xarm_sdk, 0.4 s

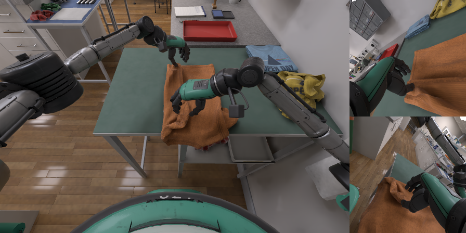R 379 -34 961, 4 16 -99, 24 96 17, 32, tips 15 23 124, 21 70 125, 4 70 125, -13 68 122, -27 72 110. L 667 -26 947, 11 -19 -98, -47 85 -22, 33, tips 15 -23 124, 21 -71 125, 4 -71 125, -13 -70 121, -28 -72 109. Base. Head 0 52. Camera 106 0 1339, 56 0 -83, 0 -100 0
right.set_servo_cartesian([378.8, -33.8, 961.1, 170.5, 0.1, 166.2])
right.set_gripper_position(286)
right.move_thumb(14.7, 23.2, 124.3)
right.move_index(21.1, 70.4, 124.9)
right.move_middle(4.3, 70.4, 125.2)
right.move_ring(-12.6, 68.4, 121.6)
right.move_little(-27.5, 71.7, 109.5)
left.set_servo_cartesian([667.0, -25.9, 946.8, -167.3, 0.1, -150.8])
left.set_gripper_position(290)
left.move_thumb(14.5, -23.0, 124.2)
left.move_index(20.9, -70.7, 125.0)
left.move_middle(4.2, -70.8, 125.1)
left.move_ring(-12.7, -69.5, 121.3)
left.move_little(-27.7, -72.4, 109.2)
base.move(0.0, 0.0, 0.0)
head.move(0.0, 52.0)

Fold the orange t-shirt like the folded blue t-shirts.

right.set_servo_cartesian([411.8, -50.9, 985.1, 168.0, 0.0, 154.5])
right.set_gripper_position(337)
right.move_thumb(14.7, 20.8, 124.2)
right.move_index(21.1, 72.1, 124.7)
right.move_middle(4.3, 73.8, 125.5)
right.move_ring(-12.6, 74.3, 121.3)
right.move_little(-27.7, 76.3, 109.5)
left.set_servo_cartesian([654.6, -19.1, 972.5, -165.5, -0.3, -149.0])
left.set_gripper_position(337)
left.move_thumb(14.5, -20.4, 124.3)
left.move_index(20.8, -72.4, 124.9)
left.move_middle(4.3, -73.7, 125.2)
left.move_ring(-12.7, -73.6, 121.3)
left.move_little(-28.0, -75.9, 109.2)
base.move(-0.1, 0.0, 0.0)
